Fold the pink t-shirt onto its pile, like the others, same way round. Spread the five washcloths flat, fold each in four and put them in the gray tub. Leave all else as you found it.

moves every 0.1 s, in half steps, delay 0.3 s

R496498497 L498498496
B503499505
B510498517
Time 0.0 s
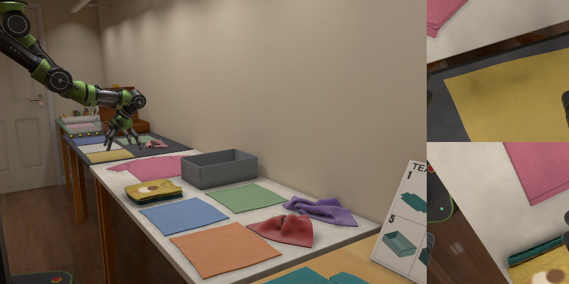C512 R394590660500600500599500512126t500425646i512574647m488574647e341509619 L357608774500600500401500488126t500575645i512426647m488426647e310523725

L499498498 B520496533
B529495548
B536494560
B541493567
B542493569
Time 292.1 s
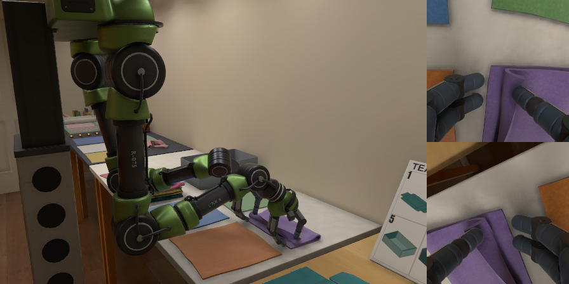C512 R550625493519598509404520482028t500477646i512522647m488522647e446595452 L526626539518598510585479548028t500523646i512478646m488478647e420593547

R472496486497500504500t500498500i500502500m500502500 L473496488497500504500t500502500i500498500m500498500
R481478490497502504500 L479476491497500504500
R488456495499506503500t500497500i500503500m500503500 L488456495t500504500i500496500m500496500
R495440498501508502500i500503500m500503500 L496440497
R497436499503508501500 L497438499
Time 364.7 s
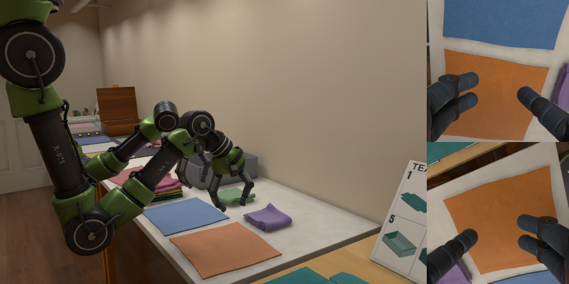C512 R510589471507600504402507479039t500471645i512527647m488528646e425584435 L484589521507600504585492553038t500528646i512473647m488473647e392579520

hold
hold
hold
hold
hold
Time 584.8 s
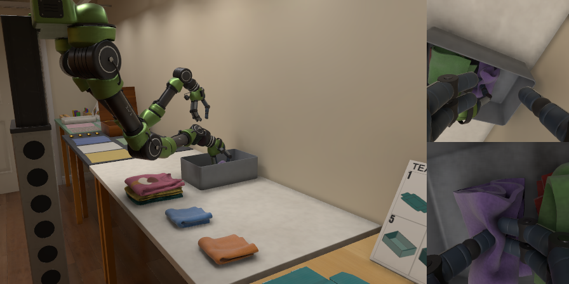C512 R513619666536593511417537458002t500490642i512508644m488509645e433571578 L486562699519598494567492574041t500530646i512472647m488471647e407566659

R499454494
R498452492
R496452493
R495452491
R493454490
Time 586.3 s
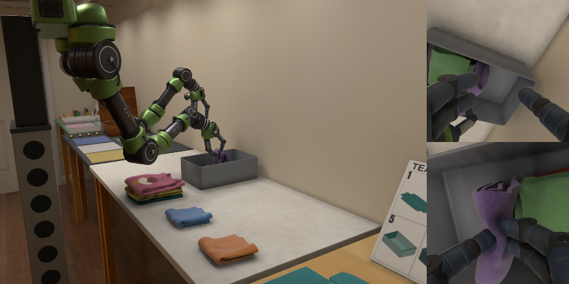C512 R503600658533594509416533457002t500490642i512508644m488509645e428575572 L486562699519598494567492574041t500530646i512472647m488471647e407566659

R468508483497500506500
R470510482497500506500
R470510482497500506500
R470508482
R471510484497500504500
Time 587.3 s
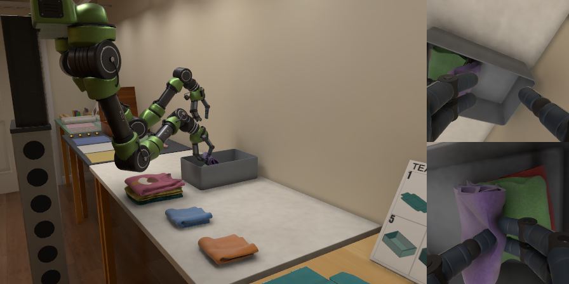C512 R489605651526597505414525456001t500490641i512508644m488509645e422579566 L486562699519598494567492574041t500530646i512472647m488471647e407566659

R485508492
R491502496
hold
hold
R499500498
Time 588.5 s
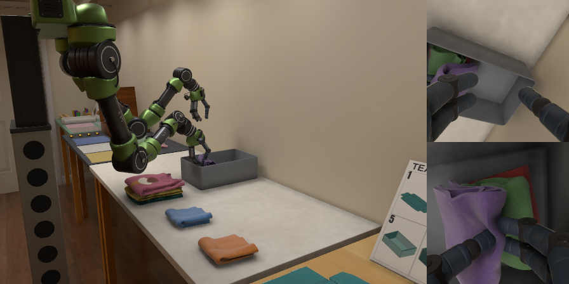C512 R486607650523597504413523456001t500490641i512508644m488509645e422580565 L486562699519598494567492574041t500530646i512472647m488471647e407566659

R520490507503500496500
R523480508
R525470509
R525466509
R525464509
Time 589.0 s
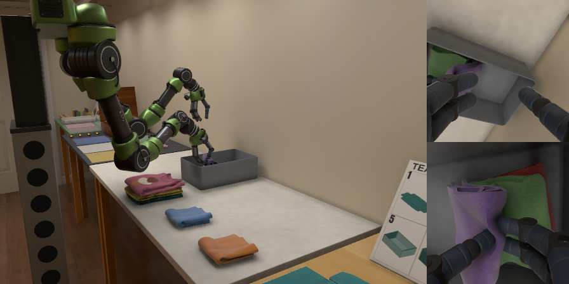C512 R490606652526597505414525456001t500490641i512508644m488509645e423578567 L486562699519598494567492574041t500530646i512472647m488471647e407566659

R525464509
R527460508500504500500
R530456504503514501500
R531450503506522503500
R531448503506526503500
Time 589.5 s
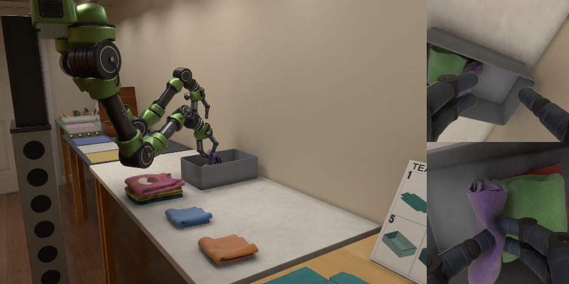C512 R496600655526596506414526456001t500490641i512508644m488509645e427576572 L486562699519598494567492574041t500530646i512472647m488471647e407566659

R531448503506526503500
R533446502506528503500
R533446502506528503500
R533446502506528503500
R534454500508530502500
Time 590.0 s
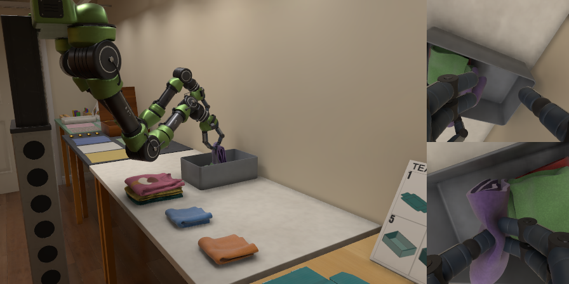C512 R503589656525597505408525471001t500490641i512508644m488510645e433570579 L486562699519598494567492574041t500530646i512472647m488471647e407566659

R533462493507534501500
R534472486506538499500
R532476480505540497500
R534478479505542497500
R534476479507542496500i500482491
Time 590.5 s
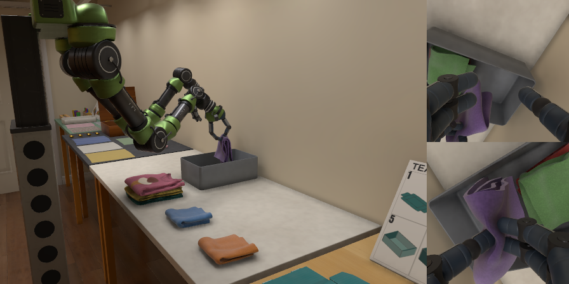C512 R510580656524597505403524494001t500490641i512508644m488510645e439564586 L486562699519598494567492574041t500530646i512472647m488471647e407566659

R532478480505542497500
R532478480505542497500
R532478480505540497500
R534478479505540497500
R533482477506540499500
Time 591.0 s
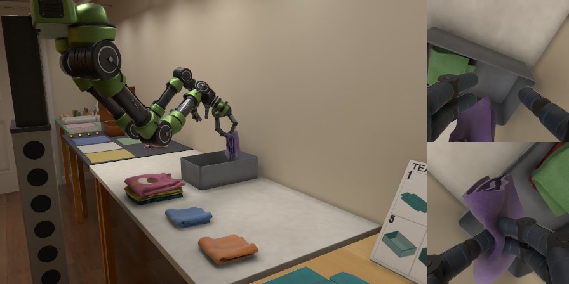C512 R518575653526596501407525525001t500490641i512507644m488510645e443558590 L486562699519598494567492574041t500530646i512472647m488471647e407566659

R531488474508542498500t500523487
R532494471507542496500
R530500468507542496500
R532500467505540497500
R530502468506540499500
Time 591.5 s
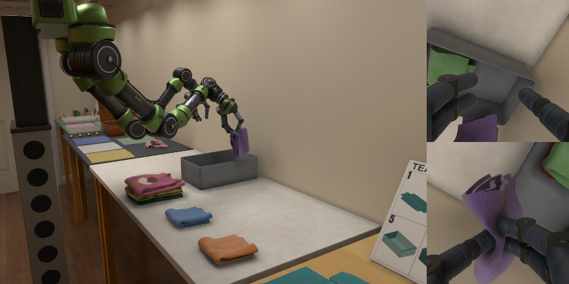C512 R525572648528596498419525553001t500491641i512507644m488510645e449552593 L486562699519598494567492574041t500530646i512472647m488471647e407566659

R530500468506540499500
R530500468507542496500
R530500468507542496500
R529500466507542496500
R525500470506534499500
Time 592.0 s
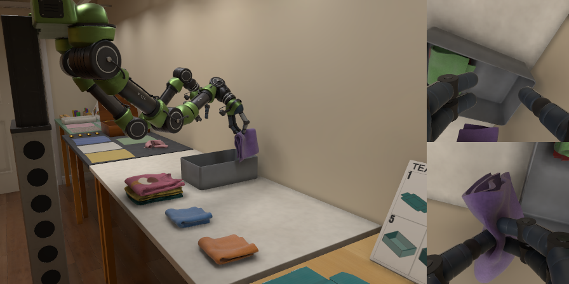C512 R532573642528596494439523576000t500491641i512507644m488510645e455547594 L486562699519598494567492574041t500530646i512472647m488471647e407566659

hold
hold
hold
hold
hold
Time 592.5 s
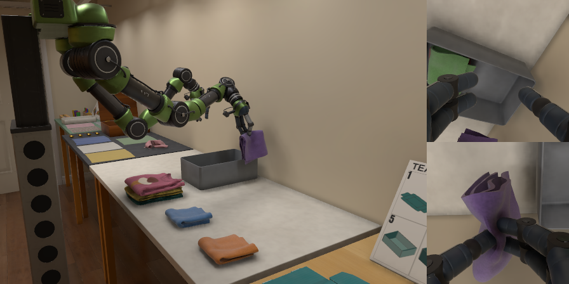C512 R538573637527596491459520589000t500491641i512507644m488510645e459542594 L486562699519598494567492574041t500530646i512472647m488471647e407566659

hold
hold
hold
hold
hold
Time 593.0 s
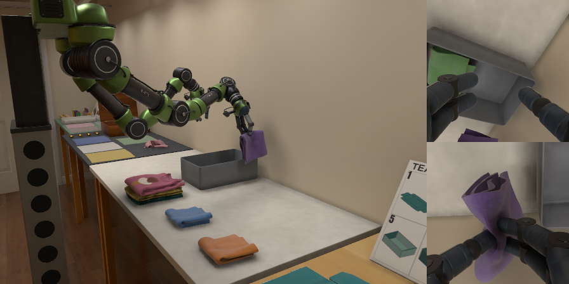C512 R538573636527596491459520589000t500491641i512507644m488510645e459542594 L486562699519598494567492574041t500530646i512472647m488471647e407566659

hold
hold
hold
hold
hold
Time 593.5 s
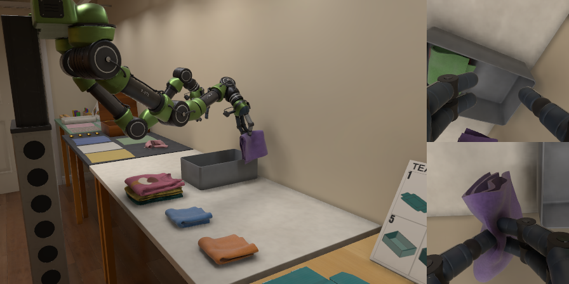C512 R538573637527596491459520589000t500491641i512507644m488510645e459542594 L486562699519598494567492574041t500530646i512472647m488471647e407566659

R500498496 B500501500
R501498493 B500503500
R501498490 B500504500
R501498490 B500504500
R504498486 B500505500
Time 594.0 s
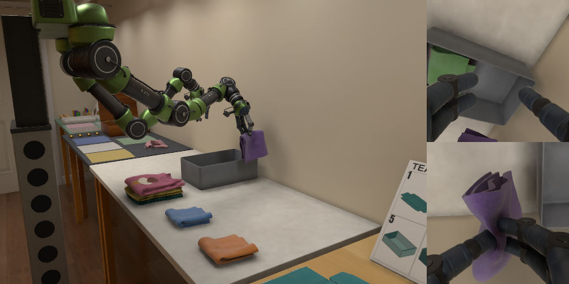C512 R538573637527596491459520589000t500491641i512507644m488510645e459542594 L486562699519598494567492574041t500530646i512472647m488471647e407566659

R505498484 B500506500
R506498481 B500507500
R507498480 B500508500
R508498477 B500509500
R510498476 B500510500
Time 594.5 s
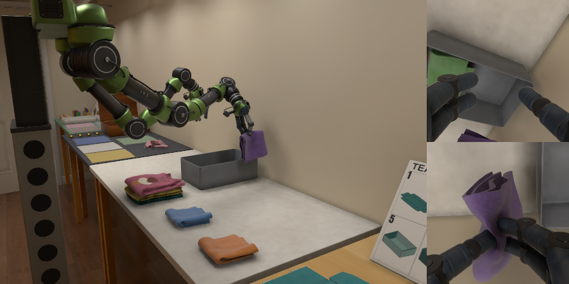C512 R538573637527596491459520589000t500491641i512507644m488510645e458544595 L485562701519598494567492574041t500530646i512472647m488471647e406566662

R509500475 B500511501
R511498474 B500512501
R512498471 B500512500
R513498470 B500513500
R514498467 B500513500
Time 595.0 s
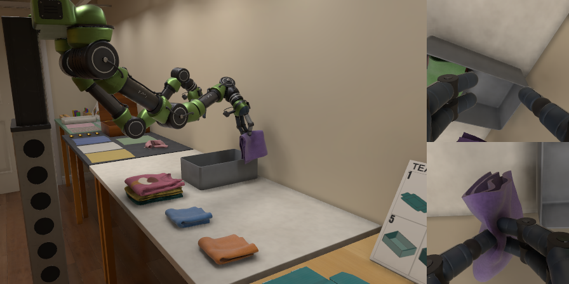C512 R537573637527596491459520589000t500491641i512507644m488510645e456545598 L482562706519598494566492574041t500530646i512472647m488471647e403566667

R514498467 B500514500
R515498465 B500515500
R516498462 B500516500
R516498462 B500516500
R516498462 B500516501
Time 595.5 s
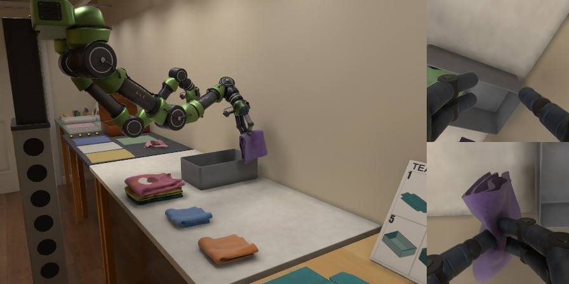C512 R538573637527596491459520589000t500491641i512507644m488510645e454548601 L479562713519598494566492574041t500530646i512472647m488471647e400566673

R517498461 B500516501
R517498461 B500516500
R517498461 B500517500
R518498458 B500517500
R517498461 B500518500
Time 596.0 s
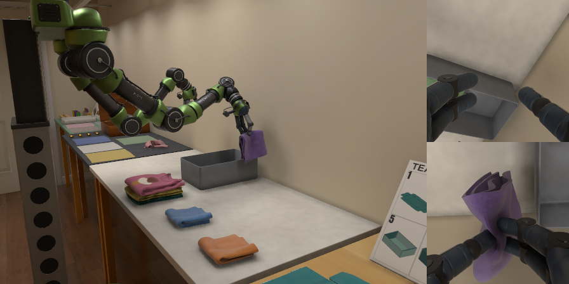C512 R537573638527596491459520589000t500491641i512507644m488510645e452550605 L475562721519598494566492574041t500530646i512472647m488471647e396566681

R517498461 B500518500
R518498458 B500517501
R518498458 B500517501
R518498458 B500517500
R516500459 B500517500
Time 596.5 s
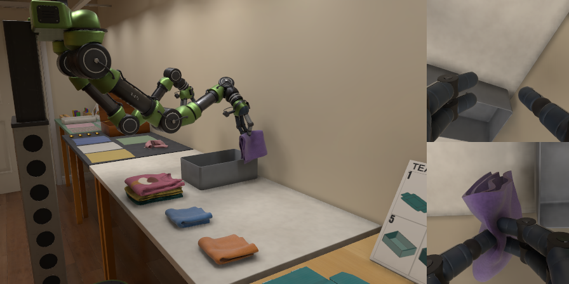C512 R537573638527596491459520589000t500491641i512507644m488510645e449551609 L470562729519598494566492574041t500530646i512472647m488471647e391566690

R517498461 B500517500
R517498461 B500517500
R517496464 B500516500
R517498464 B500515501
R516498462 B500515500
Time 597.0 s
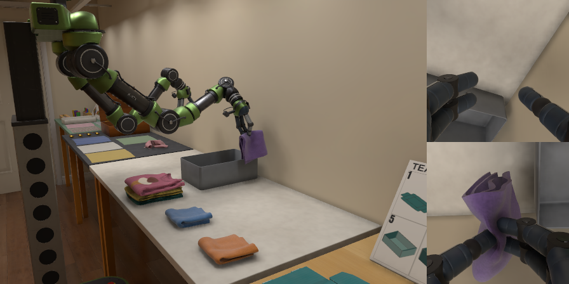C512 R538573638527596491458520589000t500491641i512507644m488510645e447552613 L466562737519598494566492574041t500530646i512472647m488471647e387566698

R515498465 B500515500
R514498467 B500514500
R513498470 B500513501
R513498470 B500513500
R513498470 B500512500
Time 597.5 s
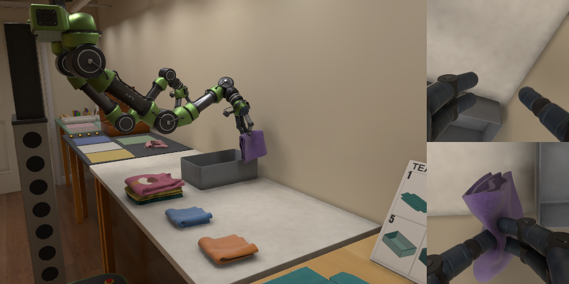C512 R538573638527596491458520589000t500491641i512507644m488510645e445553617 L462562745519598494566492574041t500530646i512472647m488471647e383566705

R512498471 B500511500
R511498474 B500510500
R509498475 B500510500
R508498477 B499509500
R506498481 B499508500
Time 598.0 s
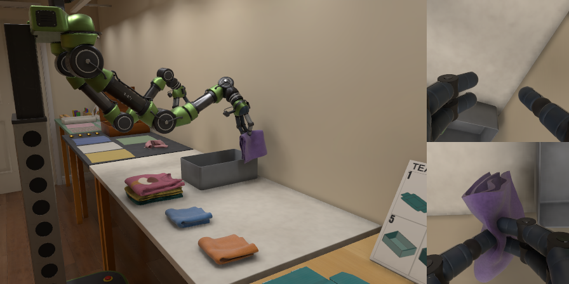C512 R538573638527596491458520589000t500491641i512507644m488510645e443553620 L459562751519598494566492575041t500530646i512472647m488471647e380566711

R505498484 B500507500
R506498485 B501506501
R505500488 B500505500
R503500489 B500504500
R501498490
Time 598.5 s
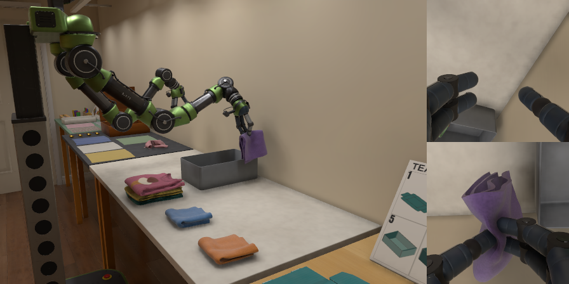C512 R537573638527596491458520589000t500491641i512507644m488510645e442553622 L457562754519598494566491575041t500530646i512472647m488471647e378566714

B500501500
R499498494
hold
hold
hold
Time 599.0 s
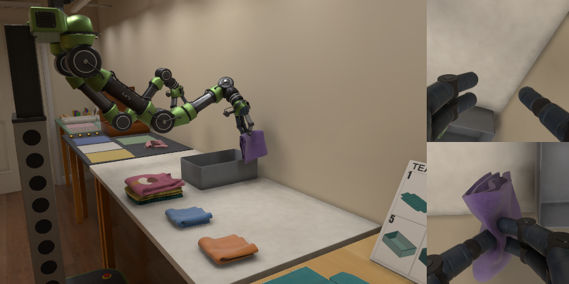C512 R538573637527596491458520589000t500491641i512507644m488510645e442553622 L456562756519598494566492575041t500530646i512472647m488471647e377566715

hold
hold
hold
hold
hold
